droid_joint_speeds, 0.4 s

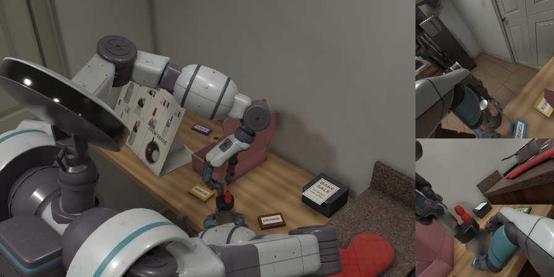R joints 80 15 -124 108 -12 -100 -162, 584 105 68, 73 56 -38, 61 -79 0, 59, tips 21 16 153, 30 96 155, 6 96 154. L joints 110 29 -114 92 120 -97 -140, 592 130 218, 1 1 -100, 95 -31 1, 27, tips 21 -34 153, 34 -82 154, 9 -81 154. Torso joints 542. Base. Camera -280 -701 1299, 56 57 -60, 69 -72 -3

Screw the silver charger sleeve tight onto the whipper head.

[0.00, 0.00, 0.00, 0.00, 0.00, 0.00, 0.00, 0.62, 0.000, 0.000, 0.000, 0.000, 0.000, 0.000, 0.000, 0.000, 0.000, 0.02, 0.37, 0.04, 0.07, 0.49, 0.73, 1.34, 0.71, -0.001, 0.009, 0.002, 0.000, -0.008, 0.000, 0.000, -0.011, -0.001, 0.001, 0.000, 0.000, 0.000]
